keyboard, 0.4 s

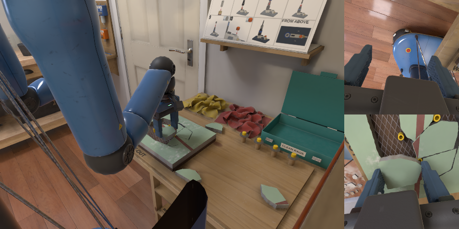R -35 428 631, 1 100 0, 74 -1 67, 63. L -321 406 850, 0 100 0, 78 0 -63, 94. Base. Camera 1318, -2 50 86, 100 4 0

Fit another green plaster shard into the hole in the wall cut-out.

R> a10 f12 w8 q12 x10
